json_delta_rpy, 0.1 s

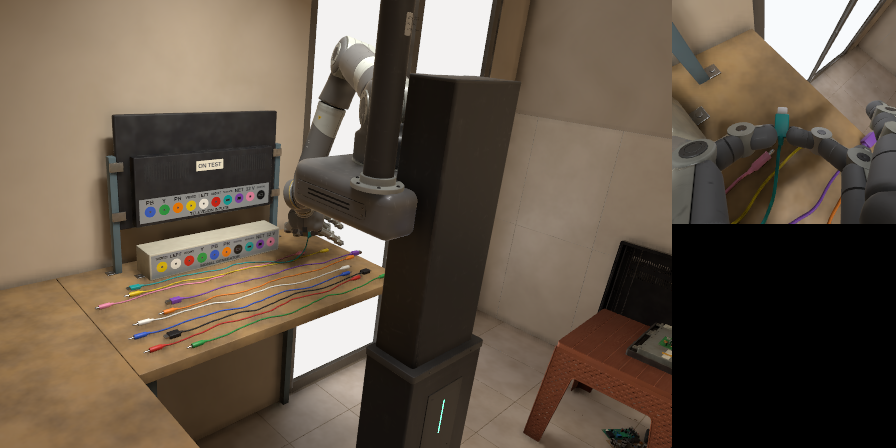R 617 -282 64, 46 -55 -70, -69 -71 10, 9, tips 0 -20 159, 30 101 173, 0 13 161, -30 102 173. Base. Camera -623 775 675, 69 -65 -33, -66 -74 8

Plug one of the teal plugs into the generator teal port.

{"arm": {"position": {"x": -1.3, "y": 14.5, "z": 1.9}, "rotation": {"roll": 0.4, "pitch": -0.3, "yaw": 3.7}, "grip": 0.00, "middle": {"middle_x": 0.0, "middle_y": -1.0, "middle_z": -0.5}}}
